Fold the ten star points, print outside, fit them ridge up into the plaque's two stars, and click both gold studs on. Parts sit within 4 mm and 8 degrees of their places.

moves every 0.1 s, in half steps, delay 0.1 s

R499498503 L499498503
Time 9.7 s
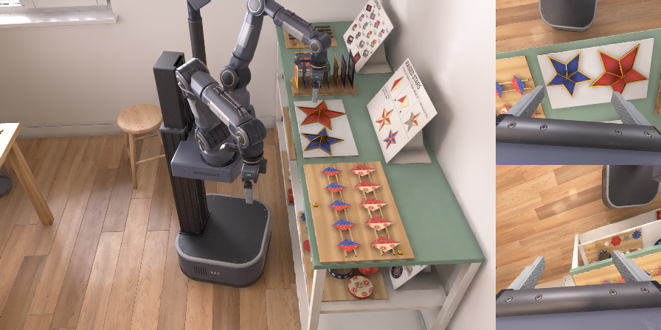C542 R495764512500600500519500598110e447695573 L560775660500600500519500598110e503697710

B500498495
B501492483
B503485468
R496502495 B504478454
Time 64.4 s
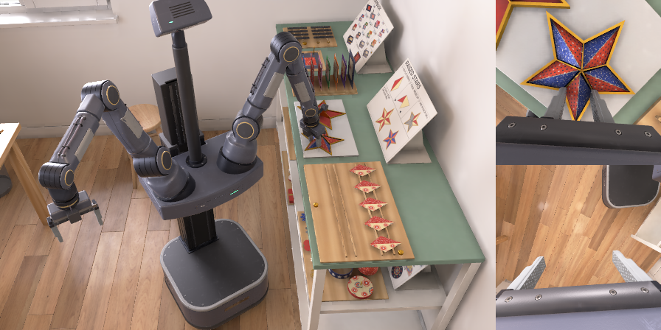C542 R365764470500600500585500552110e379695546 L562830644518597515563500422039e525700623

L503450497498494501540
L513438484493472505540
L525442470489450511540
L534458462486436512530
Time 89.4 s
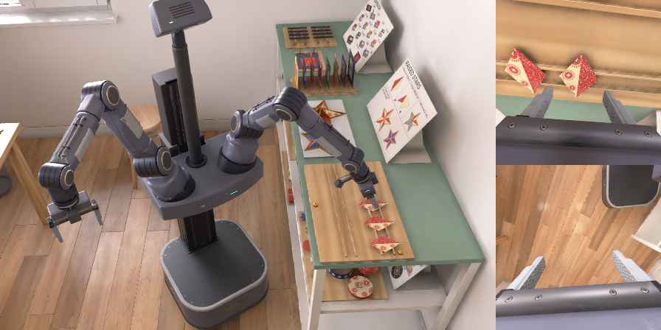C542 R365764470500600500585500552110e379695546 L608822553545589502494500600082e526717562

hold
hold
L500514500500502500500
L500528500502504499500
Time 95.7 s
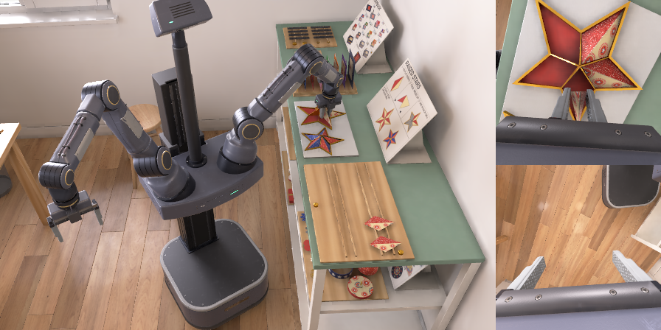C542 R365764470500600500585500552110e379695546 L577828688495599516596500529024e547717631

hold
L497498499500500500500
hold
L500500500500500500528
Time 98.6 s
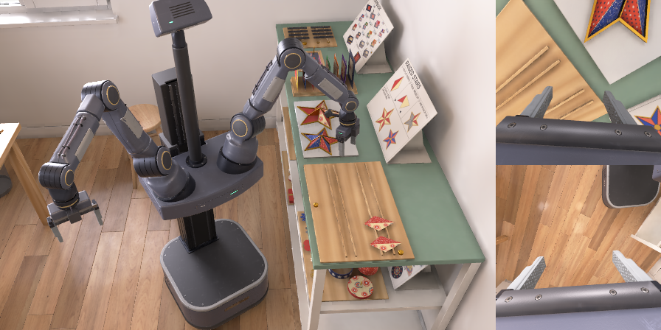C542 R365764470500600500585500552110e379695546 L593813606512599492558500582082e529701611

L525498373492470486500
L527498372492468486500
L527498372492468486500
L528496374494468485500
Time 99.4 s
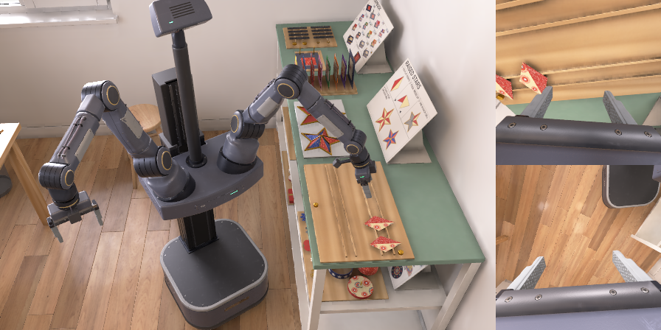C542 R365764469500600500585500552110e379695546 L605813550537593496513499599082e525711570

L520520401499476487500
L517532421500480489500e480572411
L511538454499488492500
L504538483498496496500
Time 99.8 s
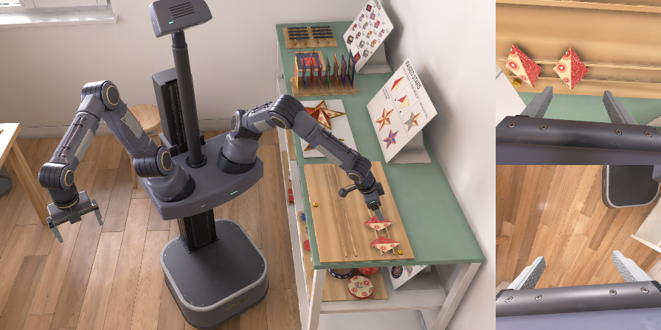C542 R365765469500600500585500552110e379695546 L609818529545589502496499600082e521725551

L501522502
hold
hold
hold
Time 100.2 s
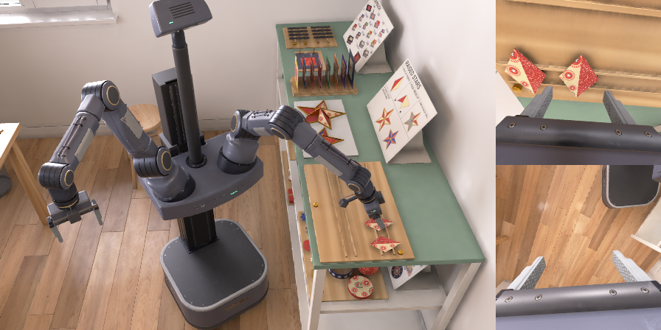C542 R365764470500600500585500552110e379695546 L609822529546589502495500600082e522726551

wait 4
L500498504
hold
hold
hold
L500514500
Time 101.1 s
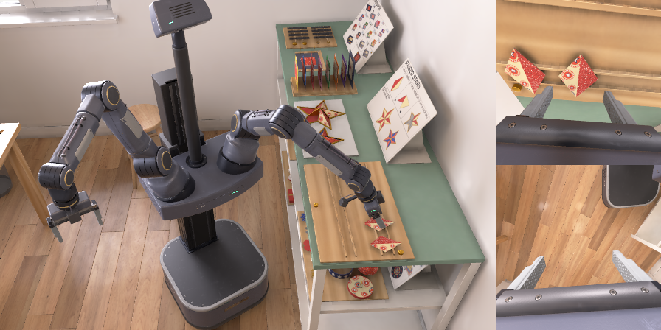C542 R365764470500600500585500552110e379695546 L609822529546589502496500600082e522726551

L500530500
L500536500
L500530500
L500516500
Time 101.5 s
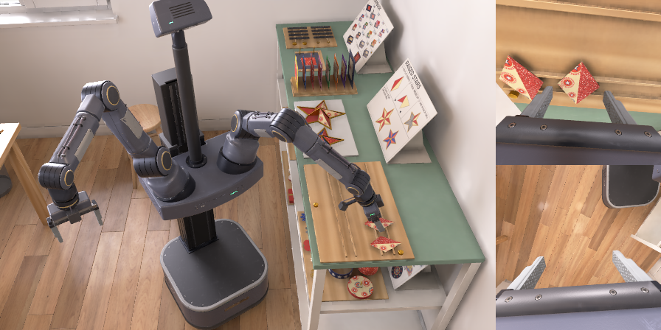C542 R365764469500600500585500552110e379695546 L610829529545589502495500600082e524730549

hold
hold
hold
L501498502500500500481
hold
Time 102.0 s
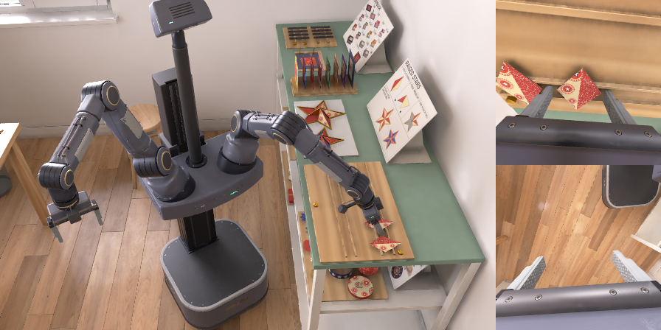C542 R365764470500600500585500552110e379695546 L610830528545589502495500600082e524731548

hold
hold
hold
hold
L499500503498500501492
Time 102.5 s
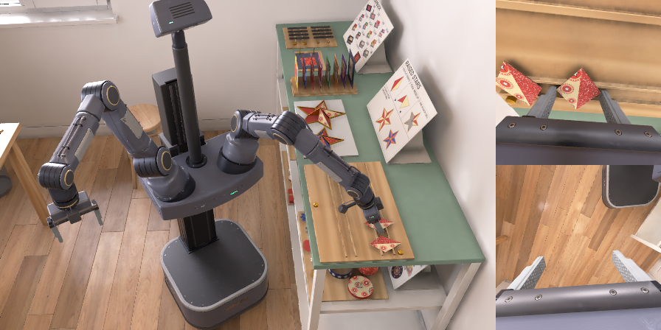C542 R365764470500600500585500552110e379695546 L610830528546589502495500600071e524731548

L499504503
L499506503
hold
hold
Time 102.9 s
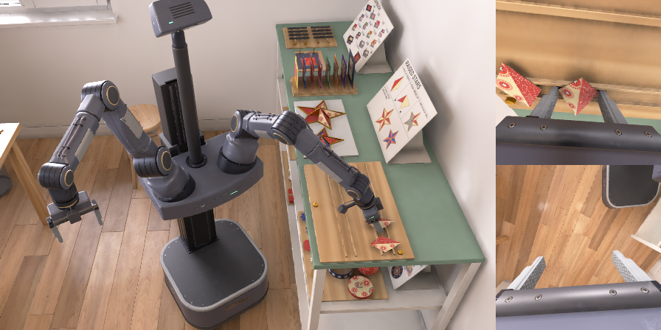C542 R365764470500600500585500552110e379695546 L610831528545589502495500600064e524731549

hold
hold
L501476502500500500490
L500450504500500500490
L495430524501492502490
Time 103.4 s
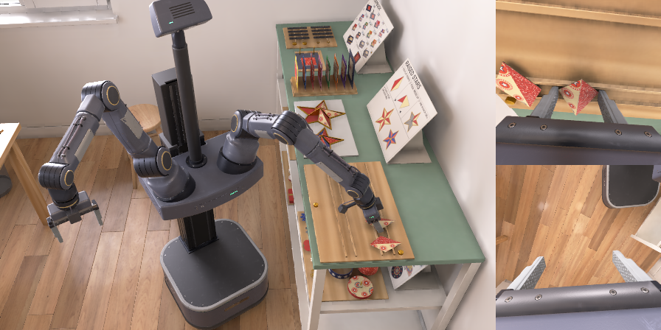C542 R365764469500600500585500552110e379695546 L610827528545589502495500600064e523728550

L488424550500482504500
L478438583499468507490
L473464607498458512490
L468484621496454512490
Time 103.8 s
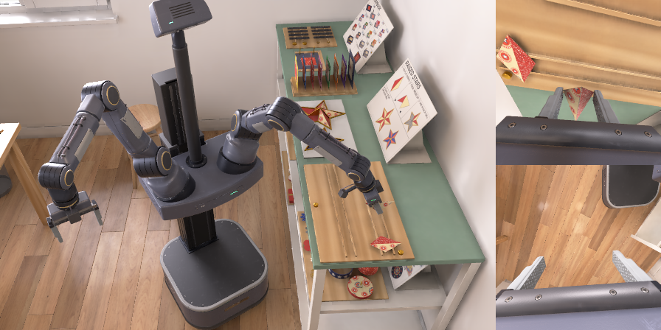C542 R365764470500600500585500552110e379695546 L606814542541591509478501597045e519717557

L466496627496450512490
L466500631496448512490
L465500629496450510490
L466500627493450509490e511482532
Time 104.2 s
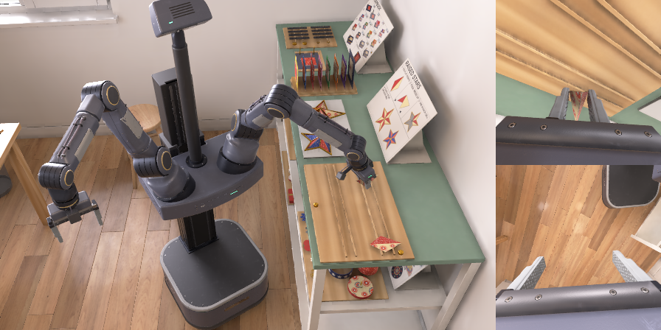C542 R365764470500600500585500552110e379695546 L599812569527595518444500583026e519711565

L466500627491448510500
L464500627491448510500
L466500627490450508500
L467500624490450506500
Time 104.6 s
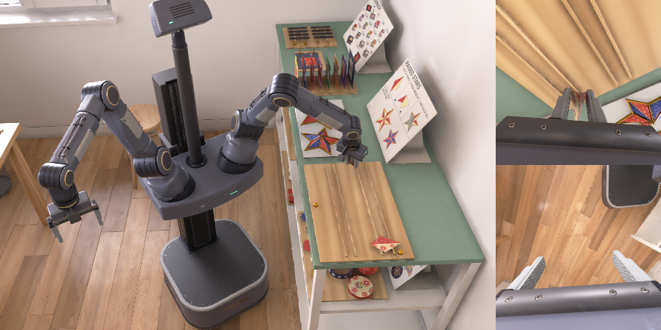C542 R365764470500600500585500552110e379695546 L591813597513597519416500555024e523707575

L467500624489450505504
L466500622489450505500
L465500625489450505500
L467500624488450503500
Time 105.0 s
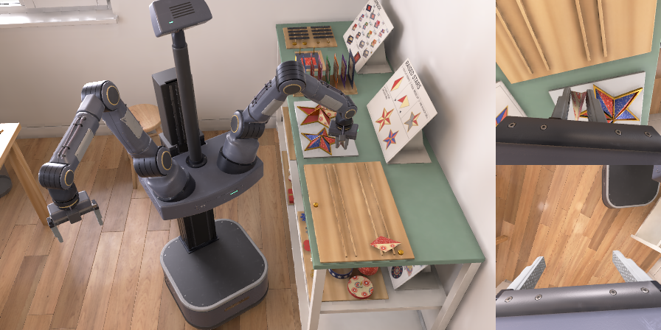C542 R365764470500600500585500552110e379695546 L582813627502599512401500515024e530705589

L468500621489450500500
L468498621488450498500
L470498621488450498500
L471500623490450498500
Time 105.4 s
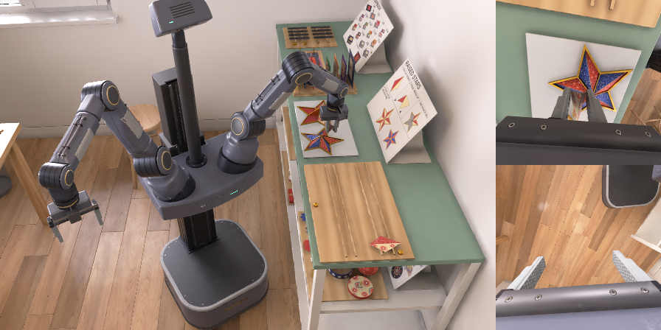C542 R365764470500600500585500552110e379695546 L576813650499600504402500481025e537706604

L471500623490450496500e549534560
L471498623489450494500e550542564
L470498625491450493500
L472502620492452492500
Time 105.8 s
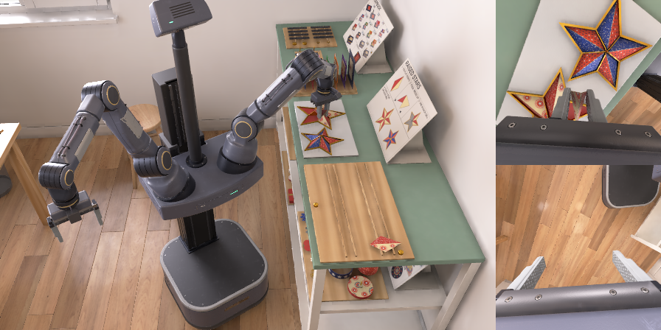C542 R365764470500600500585500552110e379695546 L569813680503600495419500442025e548715618

L473508617492452492500
L476516603492458492500
L479526585495466493500
L487532551498478494500
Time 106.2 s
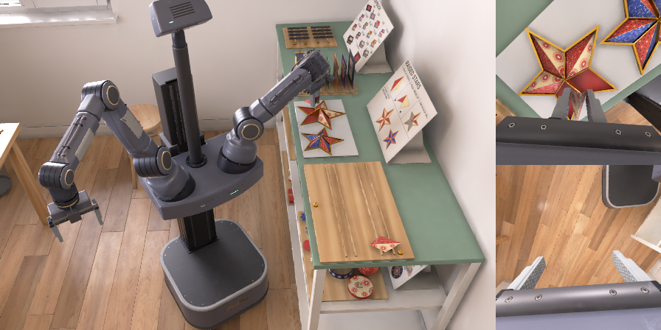C542 R365764470500600500585500552110e379695546 L564816701510599491439499421025e554727636

L493532520
L498520505502498499500
hold
hold
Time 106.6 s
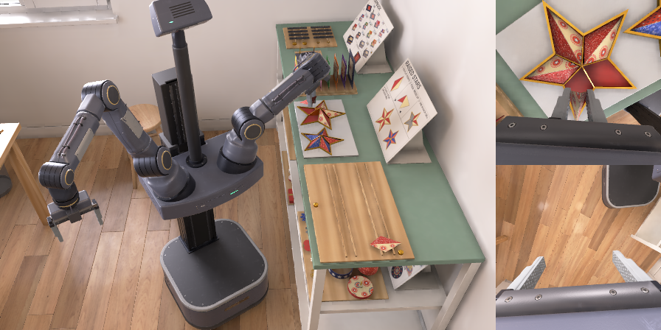C542 R365764470500600500585500552110e379695546 L563821705512599492445500417025e555731639

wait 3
L497500499
hold
L499498498
hold
hold
L497516499
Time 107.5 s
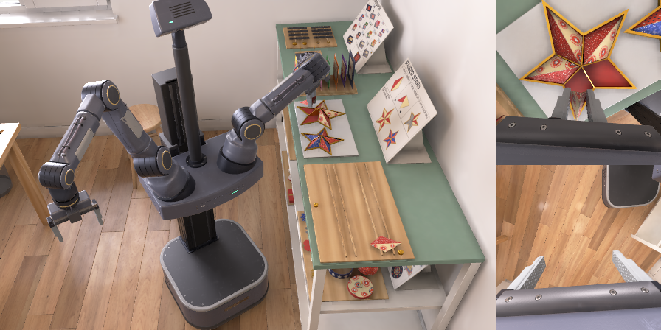C542 R365764470500600500585500552110e379695546 L563821705512599492444500417025e555730639

L497532499500502500500
L497536499
L498530501500502500500
L498516501
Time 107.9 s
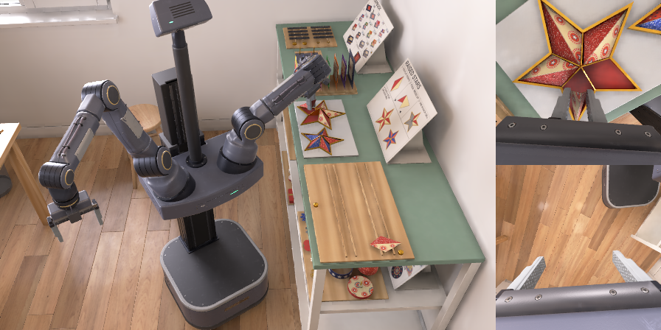C542 R365764470500600500585500552110e379695546 L563828705512599491444500417025e556734641

hold
L499500498
hold
L500498500500500500527
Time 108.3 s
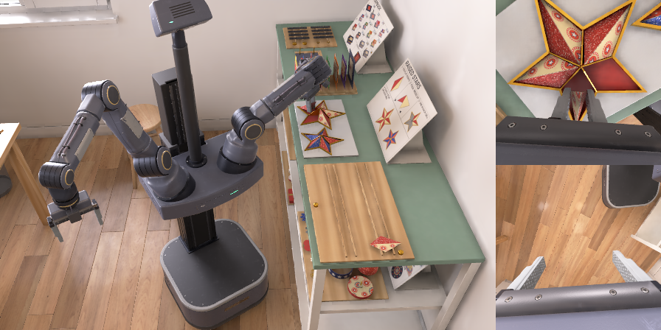C542 R365764470500600500585500552110e379695546 L563829705512599492443500418025e556734641

hold
hold
L497500499
hold
hold
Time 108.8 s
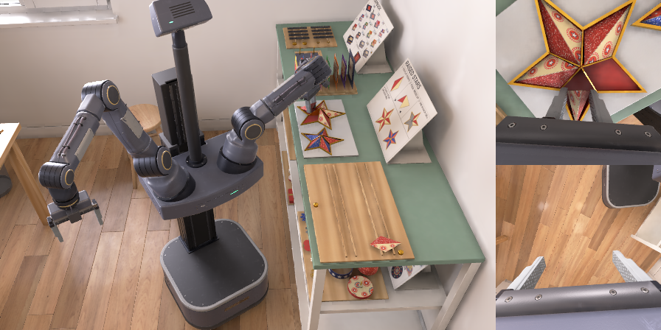C542 R365764470500600500585500552110e379695546 L563829705512599492443500418050e556734641

hold
hold
hold
hold
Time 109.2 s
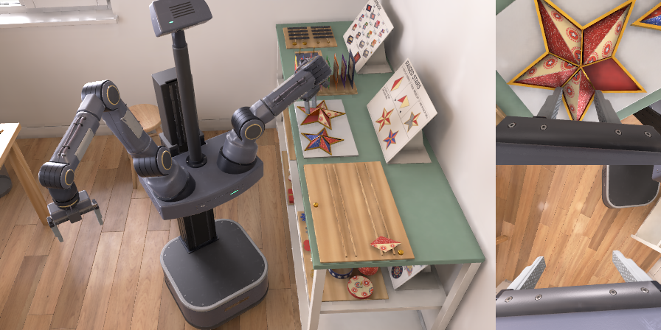C542 R365764470500600500585500552110e379695546 L563829705512599492443500418052e556734641

L500474500500500500530e500492489
L501450493501502502500
L505436465503512503500
L510434435503522503500
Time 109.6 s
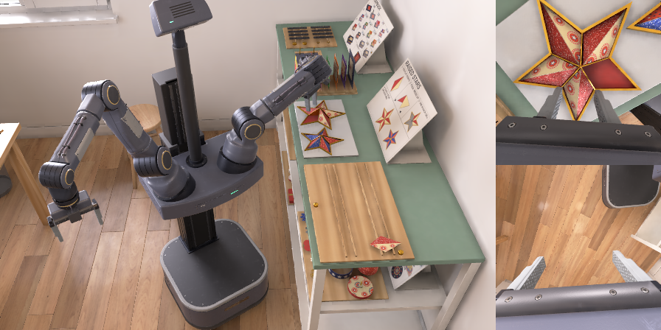C542 R365764470500600500585500552110e379695546 L563822703511599492442500419059e555729636

L517448406505534507500
L521472388506540508500
L524490380508544508500
L523496378509544507500e454450421
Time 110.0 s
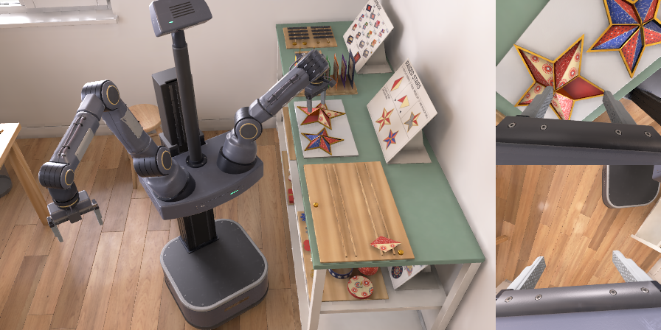C542 R365764470500600500585500552110e379695546 L568813682505600494422500437082e546713618

L524498375509546507500e454458426
L526500375509546505500e452466431
L526500375509546505500
L528500374510546502500
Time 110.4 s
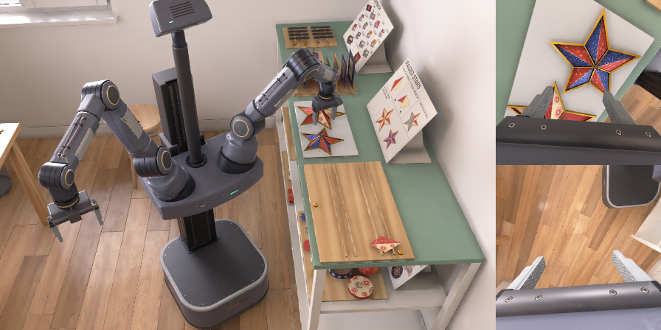C542 R365764470500600500585500552110e379695546 L574813651499600503404500472082e536706602

L528500374512546502500
L528500374512546502500
L530498373509546501500
L529498376508546499500
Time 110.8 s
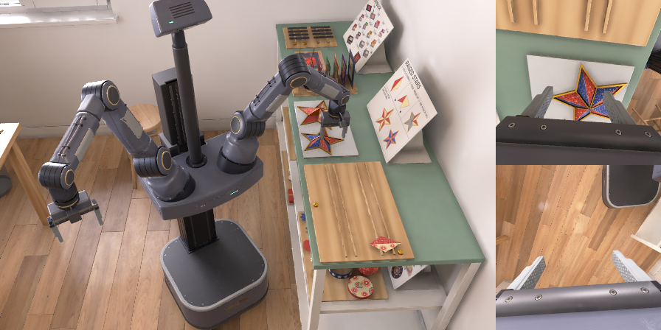C542 R365764470500600500585500552110e379695546 L580813626500599511400500502082e528705586

L529500376510544498500
L529500377510544498500
L531498372509546496500
L531498377508546494500
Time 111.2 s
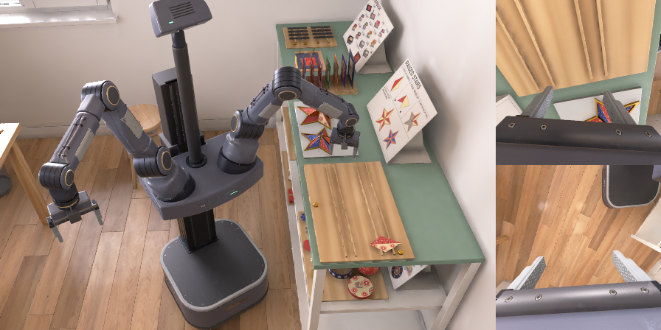C542 R365764470500600500585500552110e379695546 L587813598506598518407500537082e522708572

L529498377508546494500e477528440
L530498375508546492500
L532500374508546492500
L532500374508544492500
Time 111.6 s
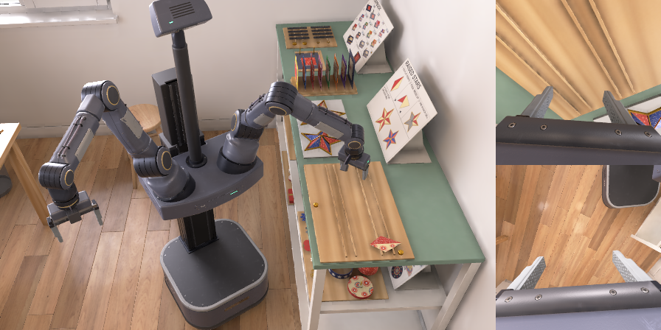C542 R365764469500600500585500552110e379695546 L594812570518596521425500567082e517715560

L532498374505544491500
L533498370504546490500
L533498376504546490500
L532498374504546490500
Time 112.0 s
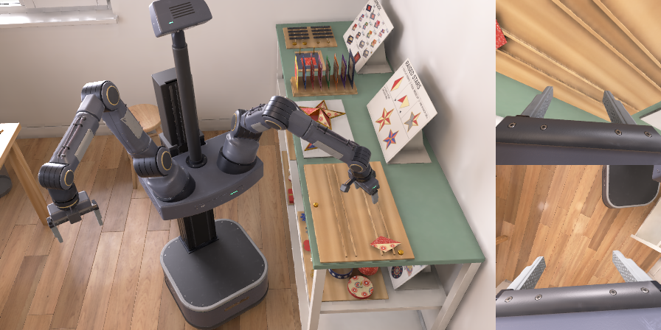C542 R365764470500600500585500552110e379695546 L601812542531594517452499588082e517723551

L531502377502544488500
L529508382500542489500
L526520396501538491500
L523534415501530491500
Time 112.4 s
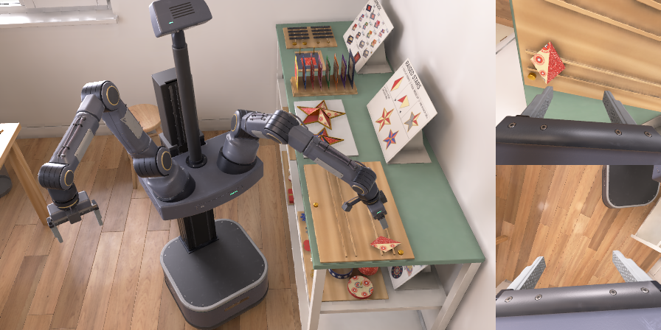C542 R365764470500600500585500552110e379695546 L608814514542591507483500599082e520733545

L514540451498518494500
L506536484
L504522500499502498500
hold
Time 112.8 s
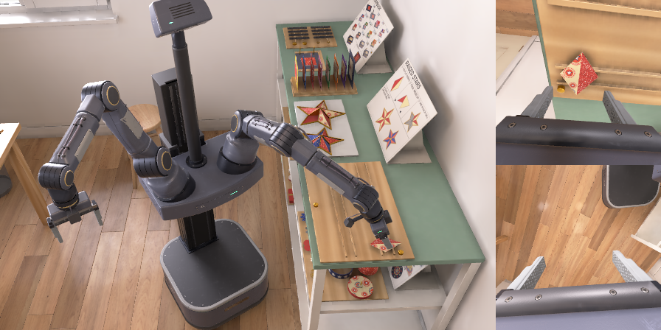C542 R365764470500600500585500552110e379695546 L610822505545589503495500600082e523740542

hold
L500498504498500501500
hold
L502500504
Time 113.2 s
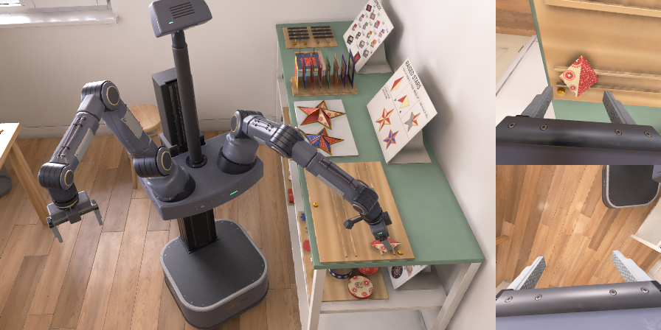C542 R365764470500600500585500552110e379695546 L610822505545589502495500600082e523739543

L501514502
L501528502
L501532502
L500530504500502500500
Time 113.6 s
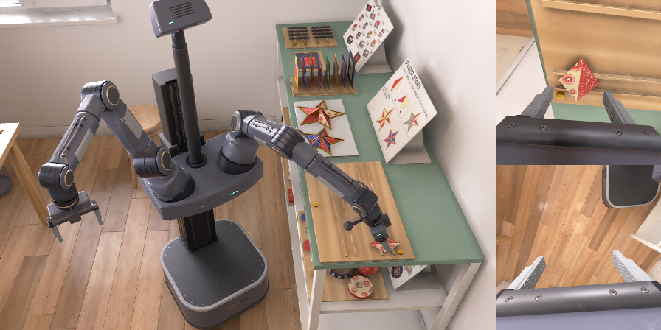C542 R365764470500600500585500552110e379695546 L611827505545589502495500600082e524742542

L499516503
L501504502
hold
hold
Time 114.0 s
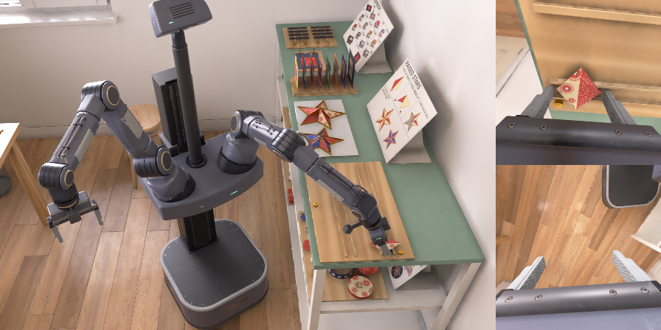C542 R365764470500600500585500552110e379695546 L611830505545589502496500600082e524743541

hold
hold
L499498503
L500498504
hold
L499498503
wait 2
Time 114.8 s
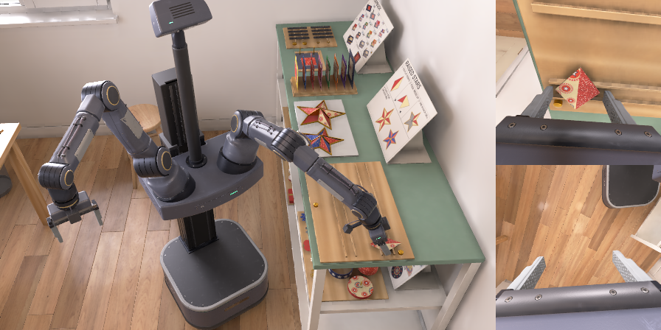C542 R365764470500600500585500552110e379695546 L611830505545589502496500600082e524743541

L501498502500500500482
hold
hold
hold
hold
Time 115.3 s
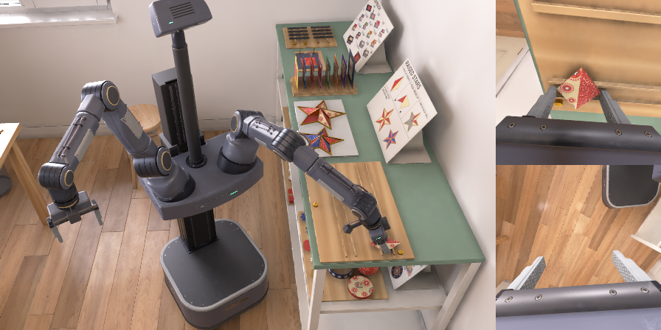C542 R365764470500600500585500552110e379695546 L611830505545589502496500600071e524743541

hold
L499502503500500500492
L499504503
L499506503
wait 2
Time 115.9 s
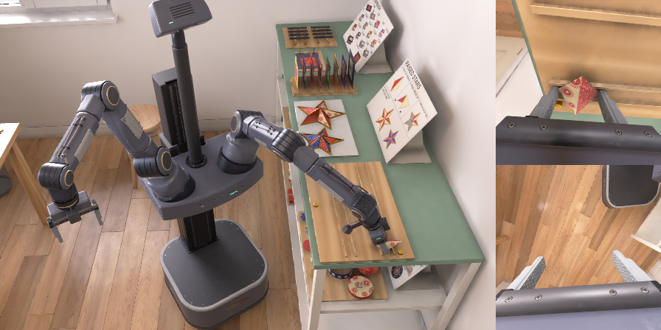C542 R365764470500600500585500552110e379695546 L611831505545589502496500600064e524743541

hold
L501474502500500500490e494492500
L499448507498498501490e490476506
L493428529499484503490
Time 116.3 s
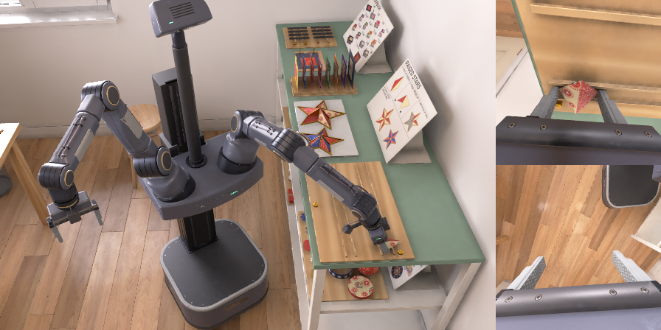C542 R365764469500600500585500552110e379695546 L611827505545589502496500600064e523741542

L486424560500470506490
L477438592499452509490
L472464620498434510490
L466484633496426510490
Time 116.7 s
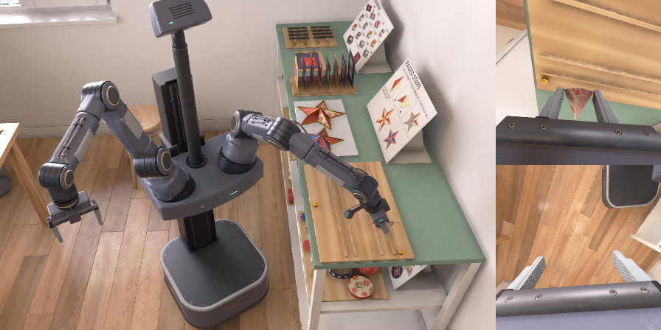C542 R365764470500600500585500552110e379695546 L607813520539591513468500595044e518730546

L465496636494424511490
L463500636491424510490
L463502635491424510490e504476520
L462500633490424508493
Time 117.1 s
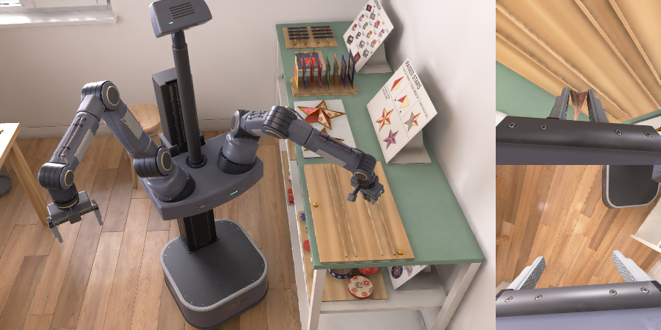C542 R365764470500600500585500552110e379695546 L599812549521595524422501563026e517723551

L464500632492424506500
L464500632491424504500
L465500629488426503500
L466500627487426501500
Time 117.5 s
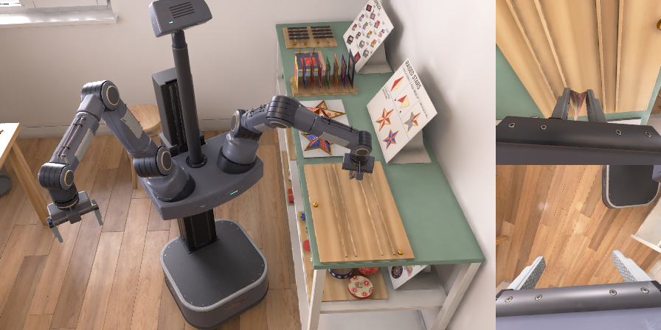C542 R365764470500600500585500552110e379695546 L590813578503597523400501509025e521717559

L466500627488424498500
L468500626488426498500e533488543
L468500626490426496500
L470500627491426493500
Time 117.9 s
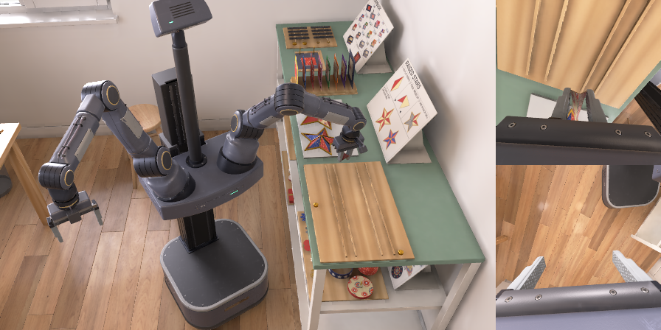C542 R365764470500600500585500552110e379695546 L582813609493599511415500447025e528713569

L471500624491426493500
L472500626492426492500
L471500629494426490500
L471498629497426488500
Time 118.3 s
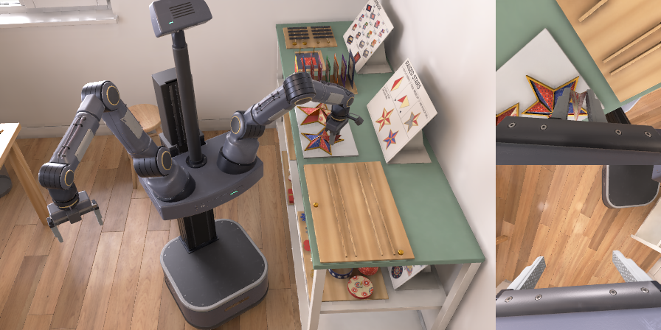C542 R365764470500600500585500552110e379695546 L577813633496600502451499413025e538712584

L471498629497426488500
L473498628499426487500
L473500633502424488500
L474502630504426488500e547532567
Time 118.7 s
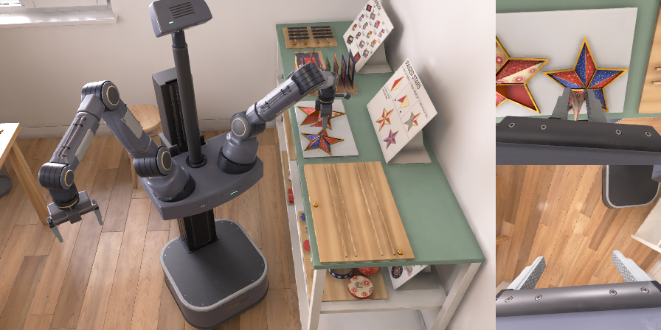C542 R365764470500600500585500552110e379695546 L569813665505600500514500401025e547715600

L474506625504430488500e545540568
L474516610504438490500
L478524589506450493500
L486530556505470496500
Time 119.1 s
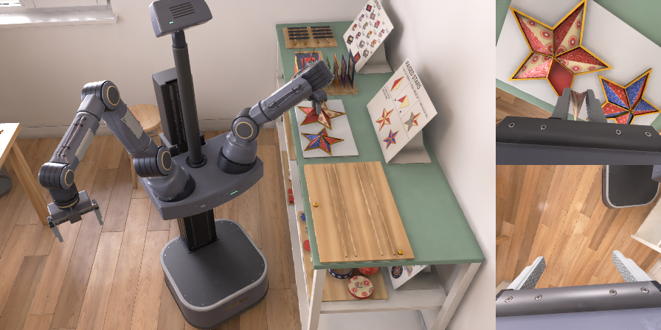C542 R365764470500600500585500552110e379695546 L565816687511599506554499416025e556724614

L495534524504486498500
L499522507
L498506501500500500500
hold
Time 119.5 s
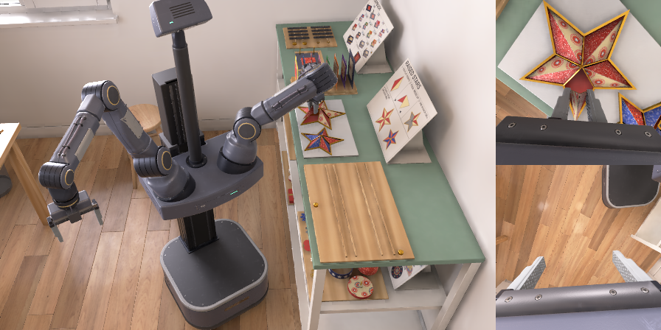C542 R365764470500600500585500552110e379695546 L563821692511599509563500422025e558728617

hold
hold
hold
L500500500
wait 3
L499514498498500501500
